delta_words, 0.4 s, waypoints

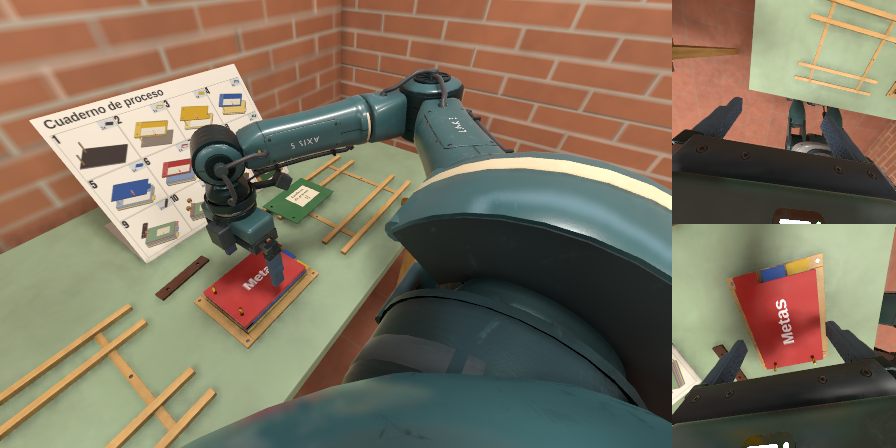R -146 395 327, 2 100 -1, 81 -2 -58, 110. L -390 144 -149, 0 100 0, 59 0 81, 110. Base. Head -54 43. Camera 466, 0 68 73, 100 0 0

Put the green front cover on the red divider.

R right 34 up 9 away 147 ccw 1 tipleft 1 L right 0 B500500500
